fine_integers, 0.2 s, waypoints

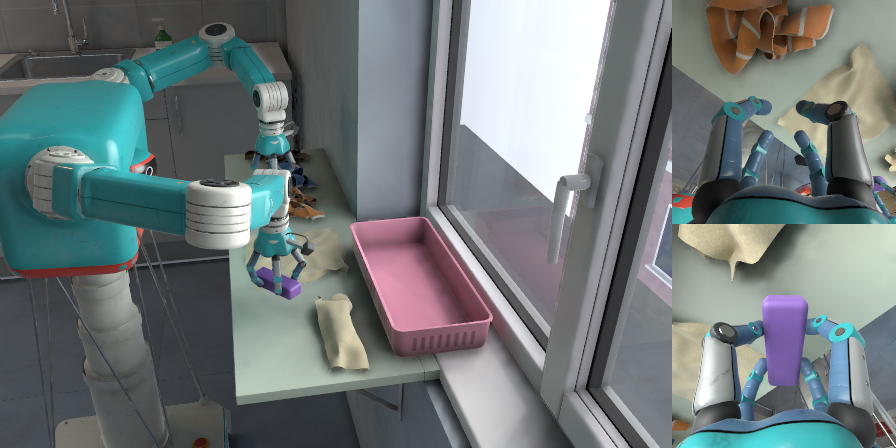R 398 -202 66, -1 0 -100, -100 3 1, 53, tips 0 -33 123, 35 0 123, 0 33 123, -34 0 123. L 428 161 138, -2 0 -100, 100 -1 -2, 40, tips 0 27 123, 27 0 123, 0 -27 124, -27 0 123. Base. Camera 335 -1285 768, 15 87 -47, 98 -18 -1
39845,-20250,6646,21816,-22516,-59,5281,0,-3273,12282,3462,0,12272,0,3348,12268,-3373,0,12263,42804,16123,13753,-22195,-22054,183,4023,0,2671,12308,2688,0,12300,0,-2692,12354,-2676,0,12323,0,0,0

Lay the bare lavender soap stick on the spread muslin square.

40620,-16919,7104,20189,-23979,-76,3793,0,-1614,11714,1030,0,11409,0,908,11419,-927,0,11420,42807,16164,13748,-22197,-22054,189,4038,0,2680,12307,2699,0,12295,0,-2703,12349,-2617,0,12316,-12,-1,0
